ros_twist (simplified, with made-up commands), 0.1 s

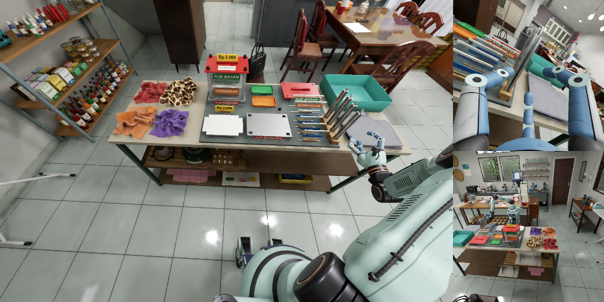R 500 -379 961, 100 -2 0, -2 -100 1, 56, tips 0 -36 147, 31 18 146, -31 18 146. Base. Camera 43 213 1507, 55 3 -84, 5 -100 0

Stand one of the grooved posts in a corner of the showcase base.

twist: {linear: {x: 0.031, y: 0.002, z: -0.019}, angular: {x: 0.00, y: 0.00, z: 0.00}}
gripper: {position: 0.057}
thumb: {thumb_x: 0.000, thumb_y: 0.000, thumb_z: 0.000}
index: {index_x: 0.000, index_y: 0.000, index_z: 0.000}
middle: {middle_x: 0.000, middle_y: 0.000, middle_z: 0.000}
cmd_vel: {linear: {x: 0.000, y: 0.000}, angular: {z: 0.00}}
